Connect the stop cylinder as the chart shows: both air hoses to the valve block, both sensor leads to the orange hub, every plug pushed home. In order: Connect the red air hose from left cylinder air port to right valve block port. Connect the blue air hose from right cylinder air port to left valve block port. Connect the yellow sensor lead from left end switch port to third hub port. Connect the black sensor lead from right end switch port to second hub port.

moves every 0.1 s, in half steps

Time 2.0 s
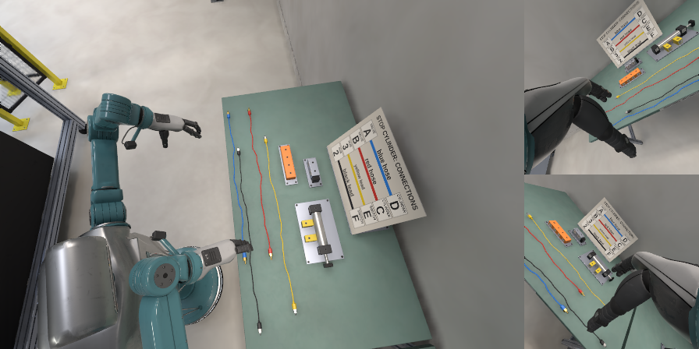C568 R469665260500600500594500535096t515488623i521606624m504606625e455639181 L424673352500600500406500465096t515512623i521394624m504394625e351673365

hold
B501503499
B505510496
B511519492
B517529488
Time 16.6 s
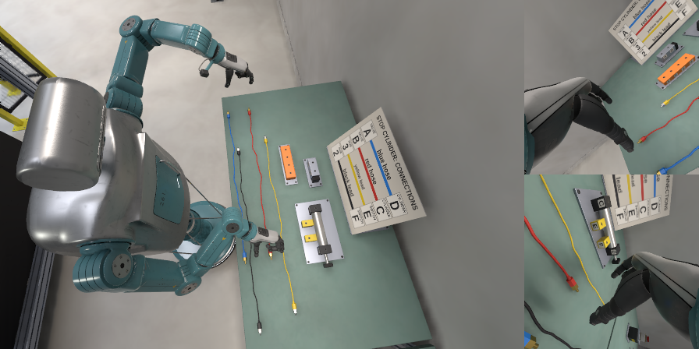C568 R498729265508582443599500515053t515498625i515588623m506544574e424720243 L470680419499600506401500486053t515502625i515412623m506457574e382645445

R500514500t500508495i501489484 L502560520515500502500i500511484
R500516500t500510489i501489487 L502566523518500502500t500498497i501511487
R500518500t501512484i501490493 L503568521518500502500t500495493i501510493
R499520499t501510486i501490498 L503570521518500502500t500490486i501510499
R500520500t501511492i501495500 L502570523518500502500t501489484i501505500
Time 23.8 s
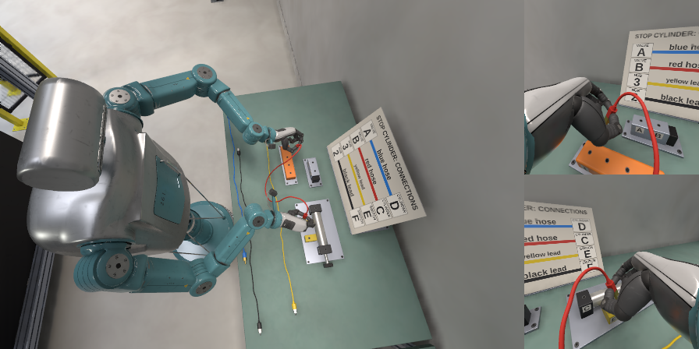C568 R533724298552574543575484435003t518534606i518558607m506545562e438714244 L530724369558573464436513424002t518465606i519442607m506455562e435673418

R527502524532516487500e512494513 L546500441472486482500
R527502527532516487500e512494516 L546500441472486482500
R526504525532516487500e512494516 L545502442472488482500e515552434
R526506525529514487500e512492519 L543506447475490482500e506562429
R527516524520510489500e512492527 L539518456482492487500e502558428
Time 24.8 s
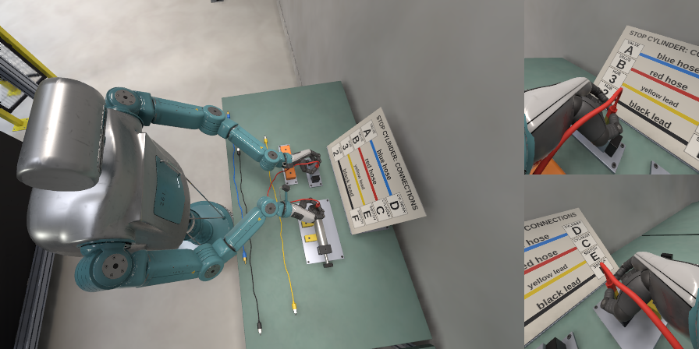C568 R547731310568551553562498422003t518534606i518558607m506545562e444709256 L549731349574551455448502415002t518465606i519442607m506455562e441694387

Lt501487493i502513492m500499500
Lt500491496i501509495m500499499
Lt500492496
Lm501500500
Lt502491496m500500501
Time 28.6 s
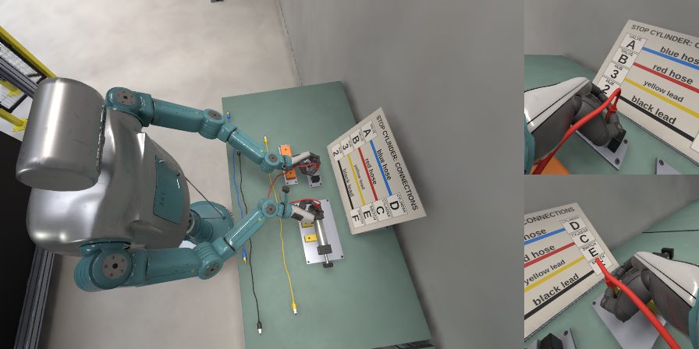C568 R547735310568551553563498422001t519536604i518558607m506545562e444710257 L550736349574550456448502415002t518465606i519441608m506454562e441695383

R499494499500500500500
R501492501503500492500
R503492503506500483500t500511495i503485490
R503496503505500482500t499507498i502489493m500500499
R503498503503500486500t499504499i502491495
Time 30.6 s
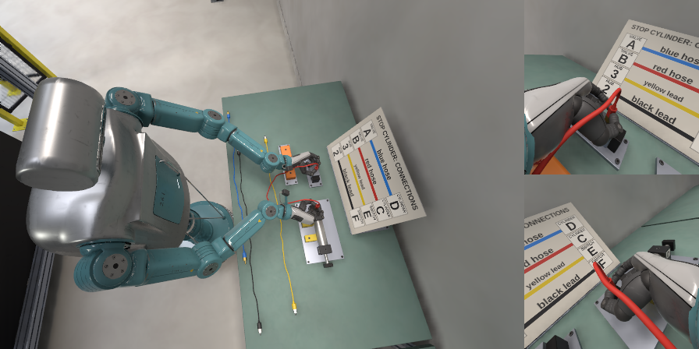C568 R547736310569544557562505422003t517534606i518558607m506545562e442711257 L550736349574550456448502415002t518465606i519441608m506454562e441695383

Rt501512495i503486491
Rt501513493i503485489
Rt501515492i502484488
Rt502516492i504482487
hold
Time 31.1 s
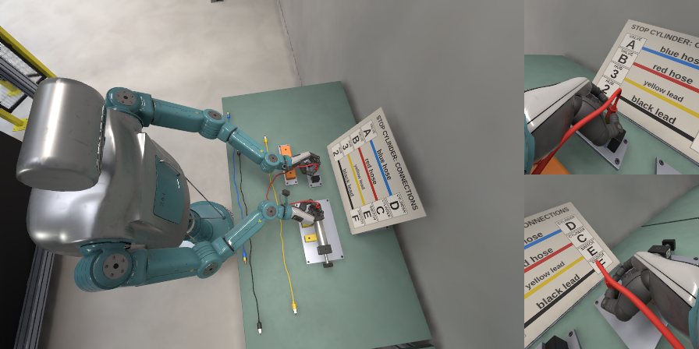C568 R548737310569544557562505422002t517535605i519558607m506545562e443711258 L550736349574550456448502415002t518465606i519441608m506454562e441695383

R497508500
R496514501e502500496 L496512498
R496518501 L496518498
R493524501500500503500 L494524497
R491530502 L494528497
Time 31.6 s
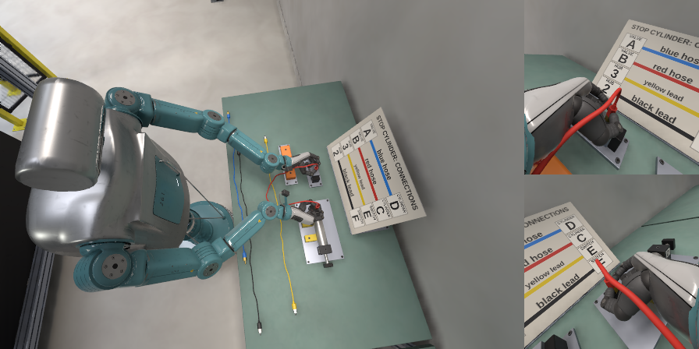C568 R547737310569544558562504422002t518535605i519558607m506545562e443710257 L550737349574550456448503415002t519465606i519441608m506454562e441696383

R491532502 L494532497
R491536502t502516491i503483489 L492534497
L492528497
L493526498
R494518503 L494520497
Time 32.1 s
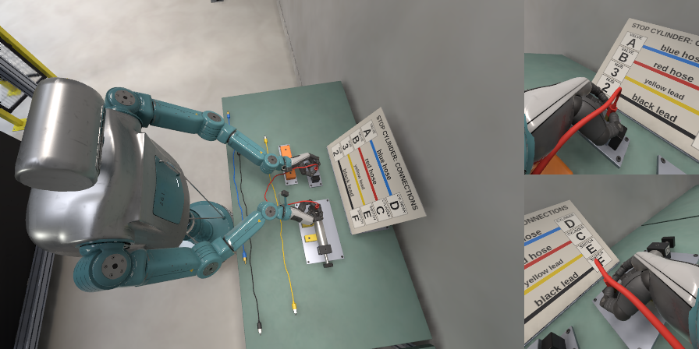C568 R547739310569544557562504422002t520536604i519559608m506545562e443710258 L549738349575550456447503415002t519464605i519441608m506454562e440696382

R497510503 L496512498
R499504501 L499506499
R501498501 L500500500
R501496501 L500498500
hold
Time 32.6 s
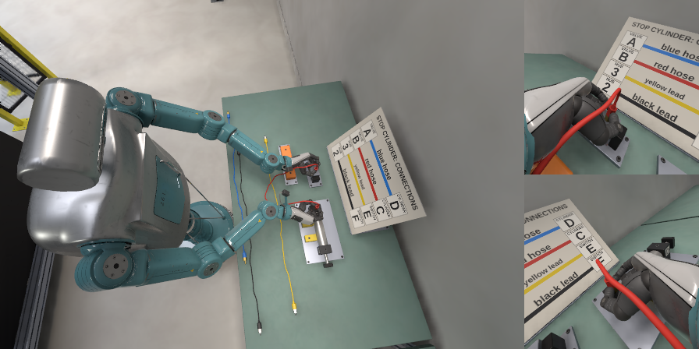C568 R547738310569545557562505422001t519536604i518559608m506545562e443711257 L550738349574551456447502415002t518464606i518441608m506454562e440696382

hold
Rt501512494i503486491 Lt501486492i503515491
Rt500504498i501495497 Lt500495498i501505498
Rt500499500i500501500 Lt500501500i500499500
Rt500498500 Lt500502500
Rt501498500i500502500 Lt501502501i500498500
Rt501497500i500502499 Lt501503501i500498499
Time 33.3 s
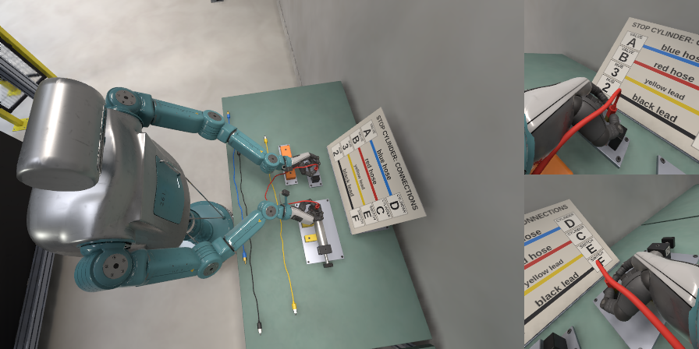C568 R547738311569544558562505422004t518534604i518561609m506545562e443711257 L549738349574551456448502415005t518466606i518439608m506454562e440696383

Rt500494500i499506499m500499502 Lt499506500i499494499m500501502
Rt499492502i499506499m500499505 Lt499508501i499493499m500502506
Rt498495502m500499506 Lt499505501i499495500m500502507
Ri500502500m500500506 Lt500502500i500498500m500501507
R497500497m500500506 L499498501m500500506
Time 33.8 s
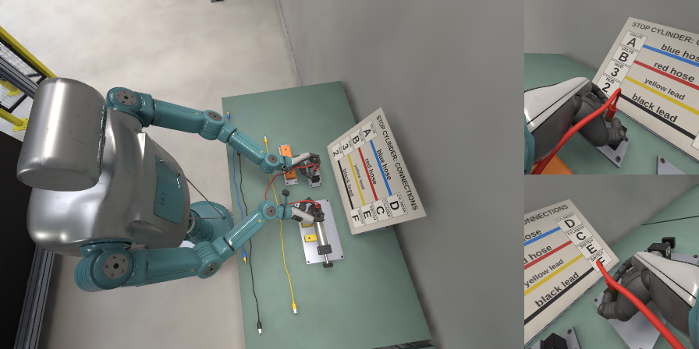C568 R547738311569544557562505422014t517526606i517568607m506544568e443710257 L550738349574551456448502415015t518474607i517432607m506457569e440696382

R485492487m500499505 L486490508t499500499
R471482475m500499504 L470482517m500500503
R460478469499498501500 L459476527
R456478467494496503500e475514447 L455476531504502502500e465512559
R459480470486492505500 L452480539512506508500e468502565
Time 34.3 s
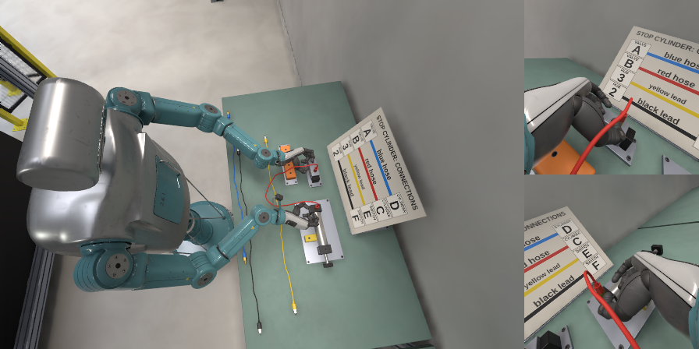C568 R539734304567546557563504422014t517526606i517568607m506543574e437714248 L542733354574552456447503415015t517474606i518432607m506457574e434698394

R461484473476488509500 L447484546519508512500e472486572
R460488474470486512500 L443486550523512517500
R459488473467484511500 L440486553526512519500
R457488471467484511500 L438488554529514520500
R459488473468484513500 L438488554528514518500
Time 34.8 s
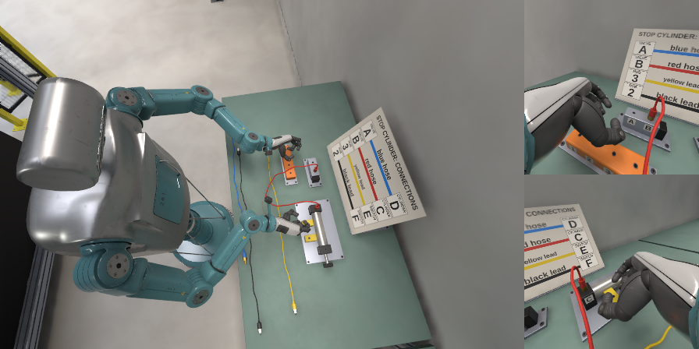C568 R528731296556566550572491432014t517526606i517568607m506543574e436713235 L525730367561570463438512422015t517474606i518432607m506457574e426692413

R457488474468484513500 L440490556528512518500e471458563
R457490474468484513500 L438490554527512521500e472454558
R459492473467484514500 L438490554527512521500e468456554
R460494474467484514500 L438492554528514518500e465458548
R459498476468484513500 L440496556528514518500
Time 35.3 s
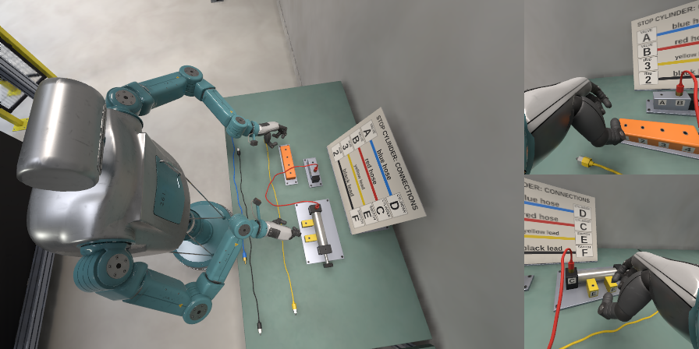C568 R516729289541585534583481447014t517526606i517568607m506543574e437710225 L508727382544587477427519434015t517474606i518432607m506457574e417681428

R456502476468484513500e506482468 L441500554526512519500
R457504474467484511500 L440502553527512521500
R460504474467484511500 L438506551529512520500
R459508476468484513500 L438512554528512518500
R456512476468486513500 L438518554526512519500
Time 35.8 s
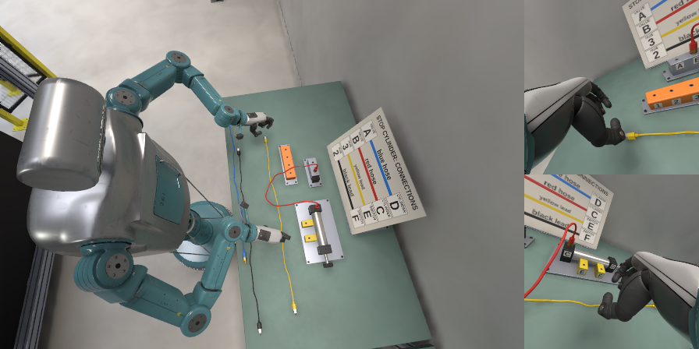C568 R504730281528595512592478467014t517526606i517568607m506543574e438706218 L491729397526596496417520448015t517474606i518432607m506457574e407673437

R457516474468486513500 L438520554526512519500
R459518476468484513500 L438524551528512518500
R459520476468484513500 L438526551528512518500
R456522476467484514500e502490487 L438526551528512518500
R456524476467486514500e503490489 L438526551528512518500
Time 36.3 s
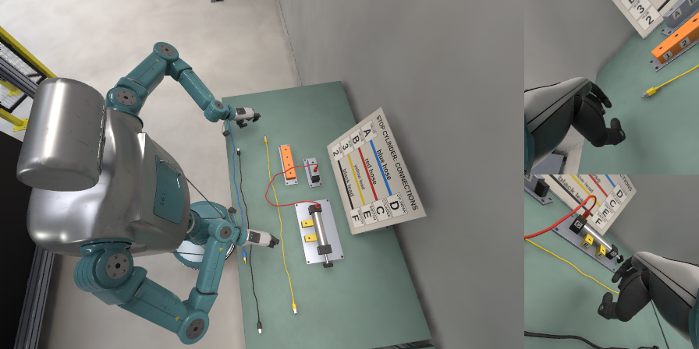C568 R492736273517598487597481487014t517526606i517568607m506543574e437703213 L474735411511598518409517462015t517474606i518432607m506457574e396667441

R457524477468486513500 L437526553527512521500
R457524477468484513500 L437526553526512519500
R456524476467484511500 L437528553528512518500
R456524476467484511500 L438526551528512518500
R456524476468486513500 L440526550528512518500
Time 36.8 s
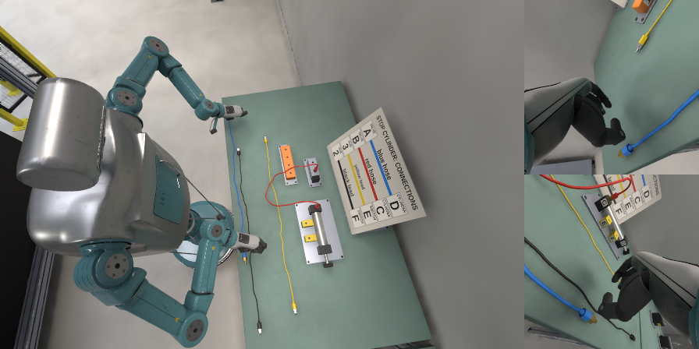C568 R482741266512592462599489503014t517526606i517568607m506543574e436703211 L458741425499592539404509475015t517474606i518432607m506457574e387663443

R461522479473488512500 L447524546523510517500
R467520482477488510500 L456520538521508514500
R476514486483492508500 L468514527514506509500
R485510492488494505500 L478510518508504506500
R492506497
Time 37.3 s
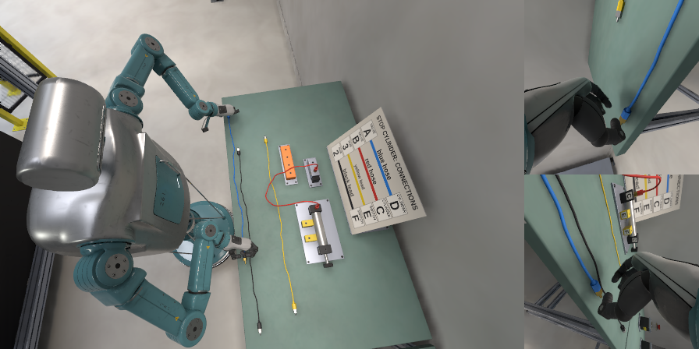C568 R473746260509582444599500516014t517526606i517568607m506543574e435703211 L445746435492583556401501484015t517474606i518432607m506457574e382661444

R497502497497500500500 L497502503501500501500
hold
R501500501
R501502501 L500502500
R500512503 L500512500
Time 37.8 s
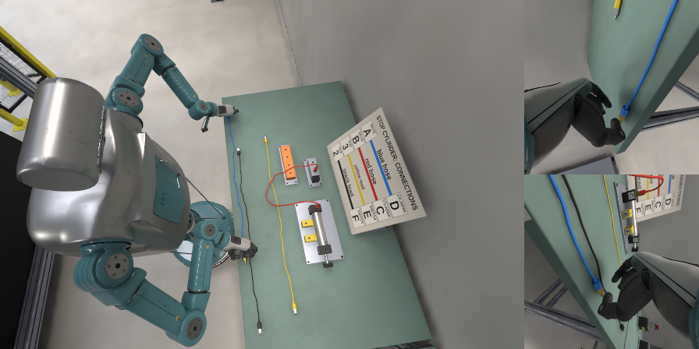C568 R472746260509582443599500516014t517526606i517568607m506543574e435703211 L445747436491582556401500484015t517474606i518432607m506457574e382661444

R500524503 L500524500
R500528503 L500526500
R499524501e500500500 L500522500
R500522500 L500520500
R500518500 L500520500
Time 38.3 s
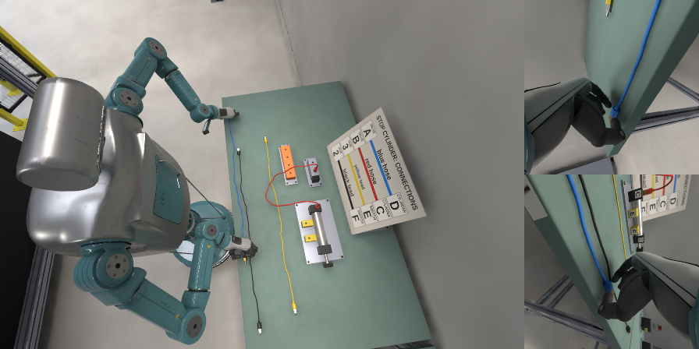C568 R472752261509582443599500516014t517526606i517568607m506543574e434704212 L445752436491582556401500484015t517474606i518432607m506457574e384664443

R500512500 L500514500
R499508501501498501500
R499506501i500500501
Li500500501
Rt500503500i500498501 Lt501498500i500502501
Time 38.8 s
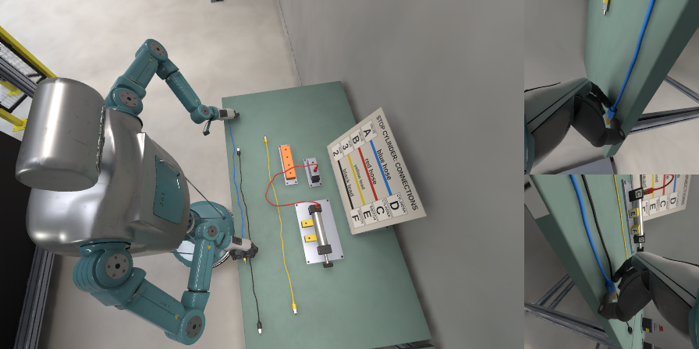C568 R472753261510582444599499516014t517526606i517567607m506543574e433704212 L445754436491582556401501484014t516474606i517432607m506457574e385665443

Rt500505500i500496501 Lt501495500i500504501
hold
Ri501496501 Li501505500
Ri500501500 Li501505500
Rt501501500i500501500
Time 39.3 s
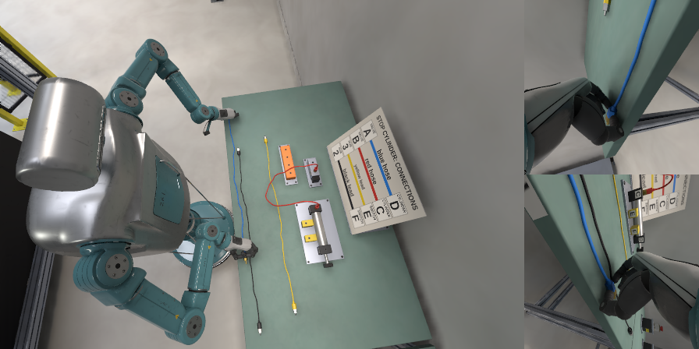C568 R473753261510582444599499516008t517531606i517566607m506543574e434704212 L445754436492582556401501484007t517469606i518437607m506457574e385665443

Rt501502500 Lt500499501i500504501
Rt500502500 Lt500498501i500504501
Rt500503500i500500501 Lt500497501i500504501
Lt501499499i500502499
Lt502491495i502509495m500500498
Lt503485491i503515491m500500497
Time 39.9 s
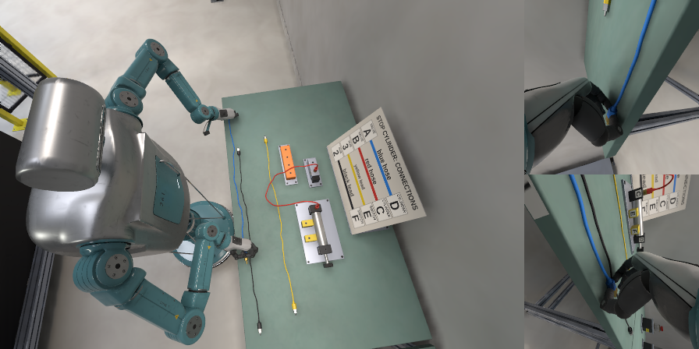C568 R473753261510582444599499516006t518534607i517567607m506543574e433704212 L445754436491582556401501484003t517467606i518440607m506457574e385665443

Lt503483490i504516490m500500497
Rt500501500 L499504499t503483491i503517491m500500497
Rt500500498i500496499m500500499 Lt502483491m500500497
Rt500498500i500498501m500501500 Lm500500497
Rt500501500i500496500 Lm500500497
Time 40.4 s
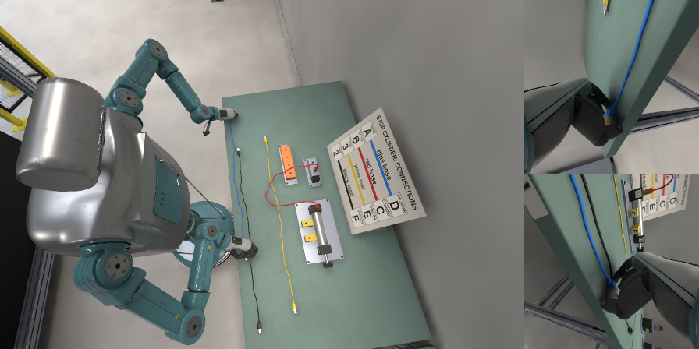C568 R473753261510582444599499516005t518534606i517566607m506544574e434704212 L445754436491582556401500484001t518465605i518441607m506457568e385665443

Ri500501501m500500501
Lm500500497
hold
Li504517490m500500497
Rt500498499i500498499
Rt501506496i502490497m500500497
Rt502513492i503484493 Lm500499499
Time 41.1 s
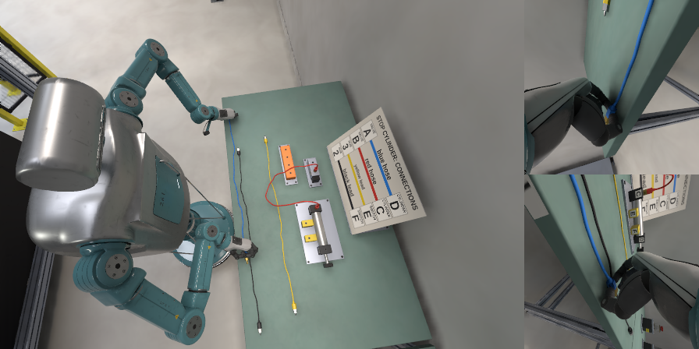C568 R473753261510582444599499516003t518536605i518566606m506543574e433704212 L445754436491582556401500484001t518465605i518441607m506457564e385665443

Rt502515491i503483492m500500497
Rt502515491i503484492m500500497
R497502500m500500497 L500500500
R497486500m500500497 L500484500
R500468500i503483492m500500497 L501466499
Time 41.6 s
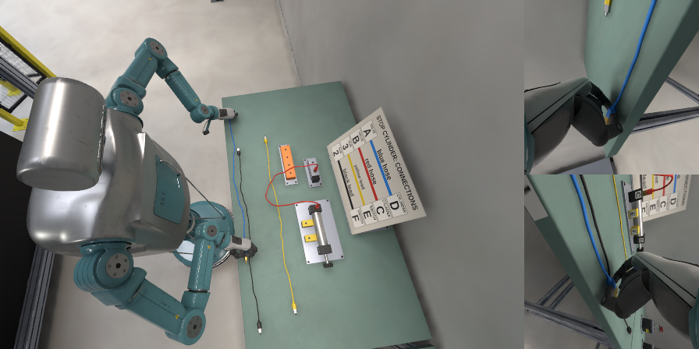C568 R472751261509582444599500516001t519538605i518564607m506543569e434704212 L445751436491582556401500484002t518465606i518441607m506456563e384664443

R510456499504504499500t501513492i503484492m500500497 L512456492497498497500t501487493i503514492m500499499
R518456499512506495500t500509494i502488494m500500497 L525458483490496493500t500491495i502510495m500499498
R533458500520510492500t499505497i501492496m500500497 L542458472482492489500t499494497i501507496m500499499
R545458499526514490500i501493496m500500497 L555458460475488485500
R551458499529516487500m500501498 L564458452472488482500
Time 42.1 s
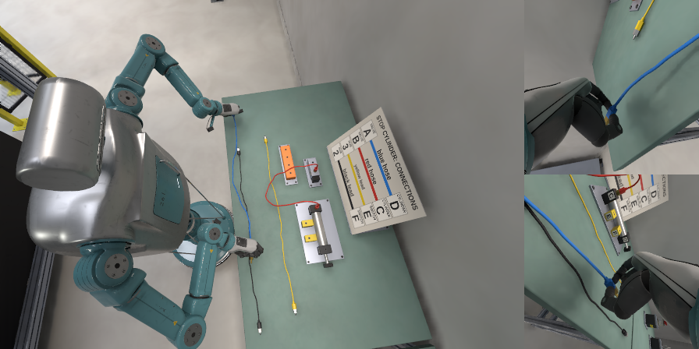C568 R480740261510590457599492507001t519538605i518563607m506544564e435701209 L455740428496590543403507477003t518466606i518441607m506455562e384661444

R552458498530516486500t500506497i501493497m500501498 L566460453472488482500e530504497
R552458498532514487500 L566458453472488482500e533502497
R554460499532514487500 L566460453473488479500
R554464499532516487500e506484486 L567464452471488480500
R554470499533516486500e505486487 L568468453471488480500t501492496i502508496m500500501
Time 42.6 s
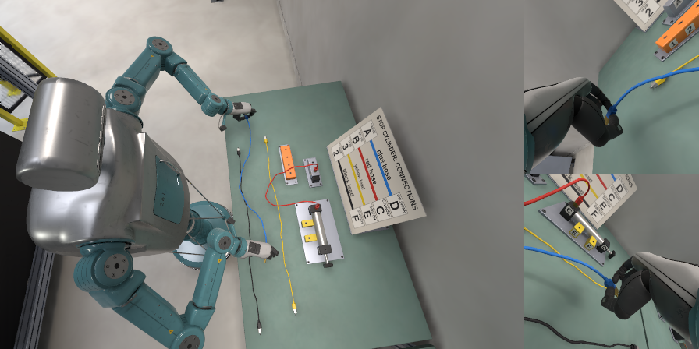C568 R495730262517597482598481489001t518538605i518563607m506545562e437697205 L473730415509598519408516463003t517466606i518441607m506454562e393663443

R555476498533516486500 L567472452471486480500t501493496
R552480498530516486500 L564480452472486482500t501491495i502509495
R548484499530516486500 L564484454472488482500t501489494i502511494
R545488499532516487500t500507497 L564490454473488479500t501487493i502512493
R547492498532514487500 L563494453473488479500t502485492i502514492
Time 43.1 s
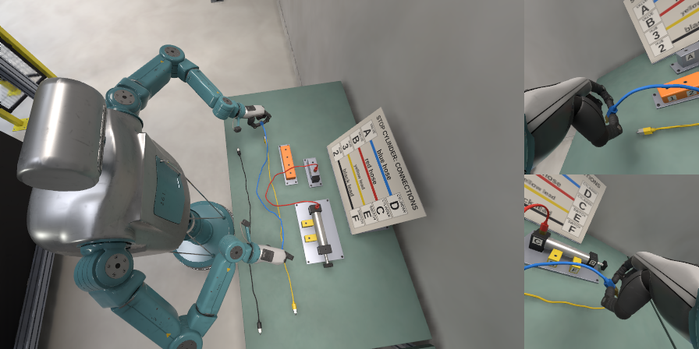C568 R507725263526596505592477470001t518538605i518563607m506545562e436696204 L490726403524597498416520449002t517466605i522442607m506454563e403669439

R548494499530514486500t501507496 L564496452471488480500t502484491i500515490
R548496499530516486500 L564498452471488480500t503483491i499516490e544526473
R550498501533516486500t501508495i501492496 L564500452471488480500t503481490i504518489
R551498499533516486500t501507496i501493497 L564500452472488482500t502483491i503516490
R551500499530516486500t501508496i502492497e499512514 L564500452472486482500
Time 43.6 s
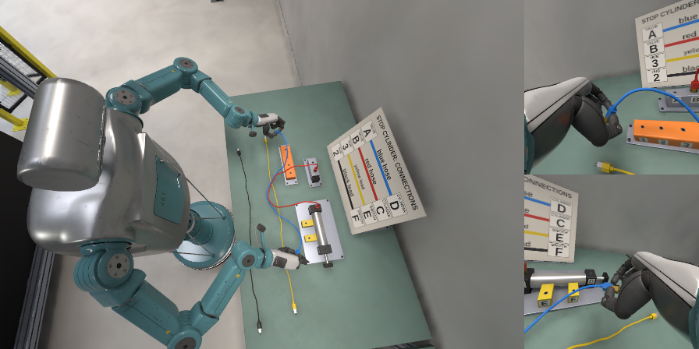C568 R522724264541586530583478449001t519538605i518563607m506545562e435700206 L510725388543587476427518434002t518465606i519442607m506454563e415677432

R550502501530516486500t501510494i502490495 L564500452473486479500t503482490i504518489
R550500501530516486500t501508495i501492496m500501500 L564500452473488479500t502482490
R550500501532516487500t501510494i501490495 L564500452471488480500
R550500501532516487500t501512493i502488494 L564500452471486480500
R550500501530516486500t501510494i502490495 L563502450471486480500e538534441
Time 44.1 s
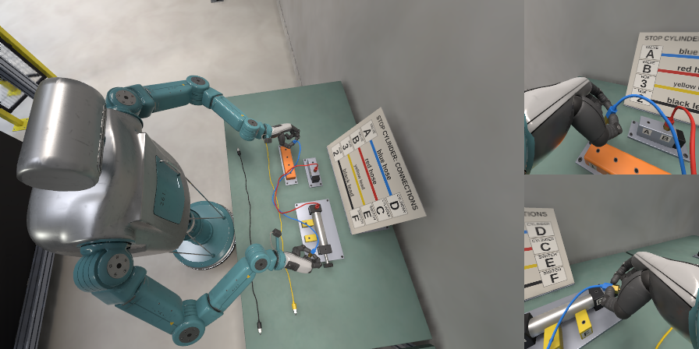C568 R536724265555570545572487432001t519538605i518563608m506545562e435704213 L528725374561569462439511422002t517465606i518442608m506454563e425687419

R550502501530516486500t501512493i502488494 L564502449473488479500
R548502502530516486500t502514492i503487493 L563502453474488481500
R545508505529514487500t502516490i503485491 L558506457475488482500
R542516510522510491500t502517489i503483490e513510540 L550518462484490488500
R538526514513506493500t502515490i503485491e518504538 L542528469492494494500
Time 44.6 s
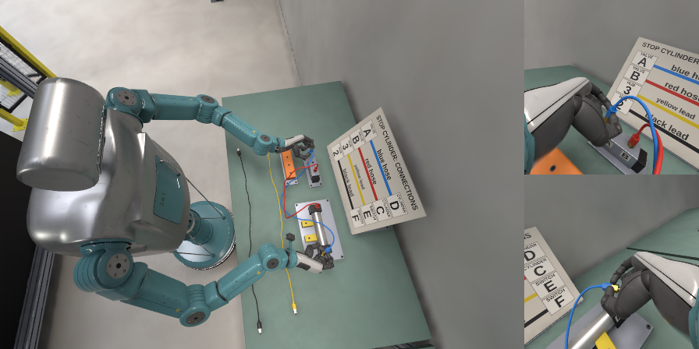C568 R549725267567552553563498422001t519538605i521563608m506545562e438709224 L544727363573552456447502415002t517465606i518442608m506454563e433695401

R532532517t502517489i503483490 L533530477497498497500
R523532517 L526530484499500499500
R512518510t502516490 L513518491
R504506504t502512493i503487493m500500499 L503506497t502485492i503515490
R500500500t501508495i502491495 Lt501489495i502511493m500500499
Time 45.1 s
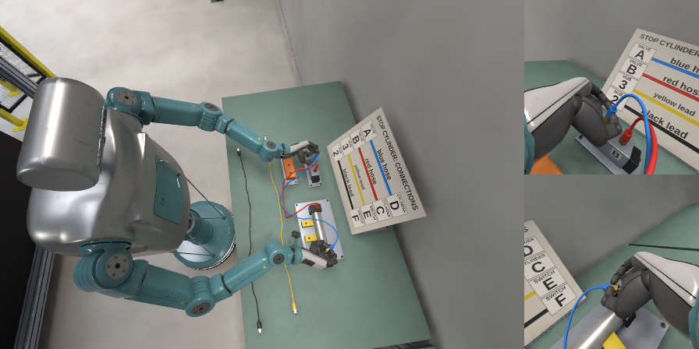C568 R553730270568551553563498422001t519538606i518563608m506546562e441709230 L548731360574550455447502415002t517465606i519442608m506454563e437696393

Rt501507496i502492496 Lt501492497i502509495
hold
R496500498m500500501
R483500494499494501500
R466502490497486503500
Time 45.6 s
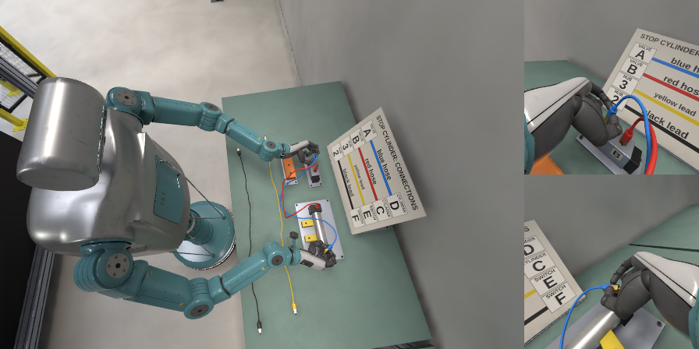C568 R551730269566551555565498424001t520538605i518563608m506545562e440709228 L548731360574550455447502415003t517466607i519442608m506454562e437696393

R447504487496476504500
R433504483496470504500
R424504483496466504500t501508496i501491495e459466402
R420506484494464505500t501510494i502489493
R421508485494464505500t501512493i502487493
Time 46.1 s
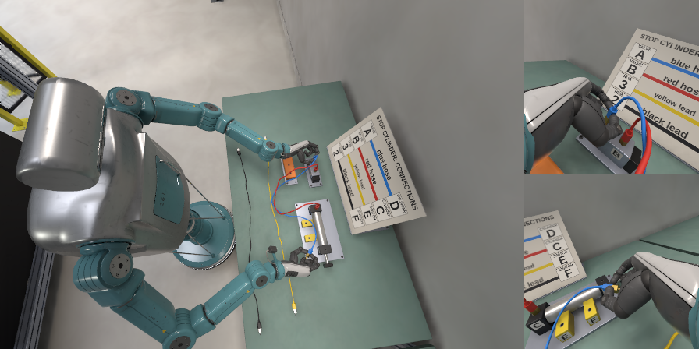C568 R532732265547557568583497445001t520538606i519563608m506545562e430703207 L548731360574550455447502415003t517466607i519442608m506454562e437696393

R424512486494464505500t501514491i502486491
R427518489496468504500t501516490i502484490
R431520490496472504500t502518488i504483489
R434524493496474504500t502516490i504484491
R435526495497476506500t502517489i504483490
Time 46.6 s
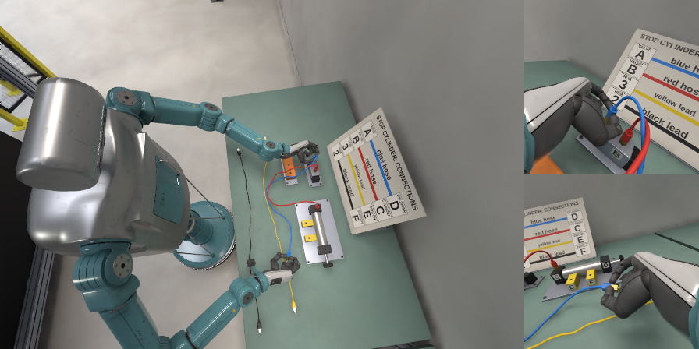C568 R512737263526561575595498469000t520539606i525562608m506545562e422692192 L548731360574550455447502415003t517466607i519442608m506454562e437696393

R435530497498478504500t501513492i500486492
R435532497497478503500t502508495i495490494m500500499
R439532499497478503500t502507496i501492495
R449530498497480503500
R466528499497486503500m500500501
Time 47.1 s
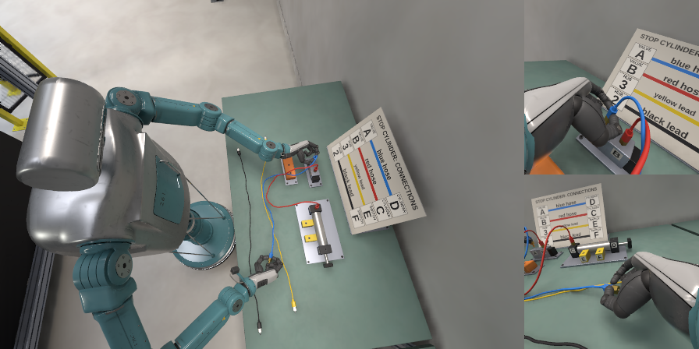C568 R496745262510564576599500487001t520539606i518563608m506545562e417686186 L548731360574550455447502415003t517466607i519442608m506454562e437696393

R480528499
R493526501
R497526500
R500516500500498500500
hold
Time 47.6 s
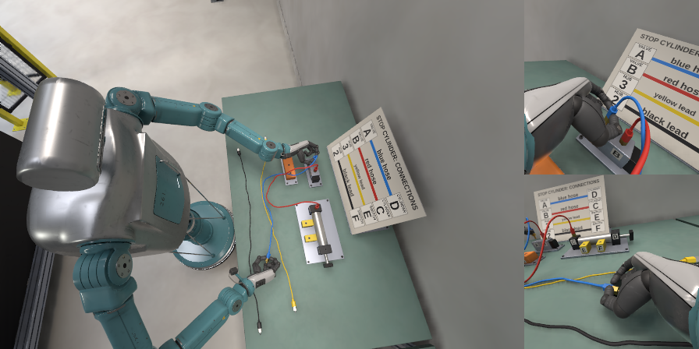C568 R495751262509564576599500489001t520539606i518563608m506546563e417688188 L548731360574550455447502415003t517466607i519442608m506454562e437696393

Lt503491496m500500501
hold
Rt500505497i501494497
Rt500502499i500498499
Rt500499500i500501500
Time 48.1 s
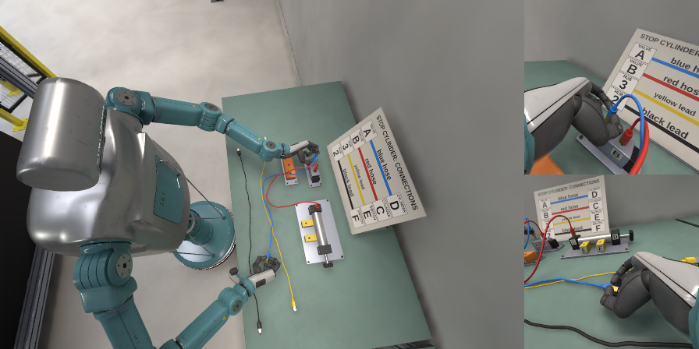C568 R495751262508564576599500489001t520538606i518563608m506546563e417688187 L548731360574550455447502415003t519466607i520442608m506454563e437696393

Rt500498500i500502500
Rt500497501i500503500
Rt499493501i499505500m500499503
Rt498491502m500499506
Rt498491502i500502500
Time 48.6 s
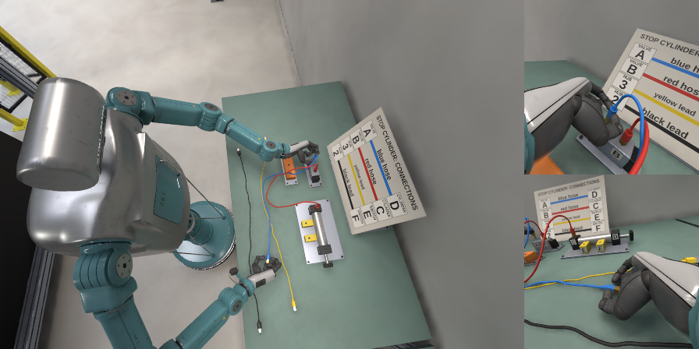C568 R495751262508564576599500489011t519531607i517568608m506544567e417688187 L548731360574550455447502415003t519466607i520442608m506454563e437696393

Rt498494501m500500506
Rt498497499m500500505
R500498500m500499505
R501484501493502501500
R501468501483502502500
